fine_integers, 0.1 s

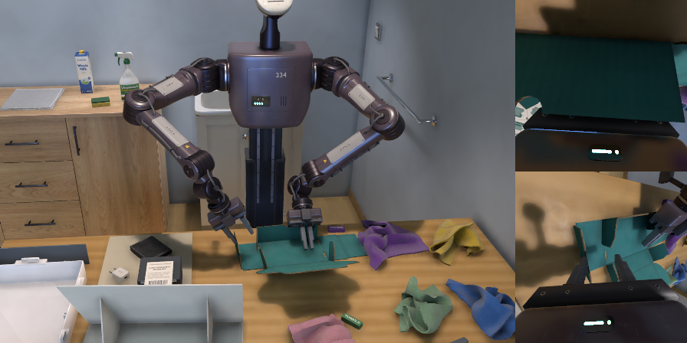R 482 -111 89, -6 49 -87, -10 86 50, 50. L 478 103 34, 78 7 -62, -8 100 1, 9. Base. Camera 1869 -145 1067, -88 5 -48, 5 100 1
48247,-11146,8908,1756,-29995,-7984,4988,47775,10321,3436,-901,22376,514,924,0,0,0

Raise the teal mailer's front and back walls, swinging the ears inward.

48212,-11084,8807,1747,-29966,-8021,4971,47855,10199,3163,-929,22337,409,624,3,-21,-2
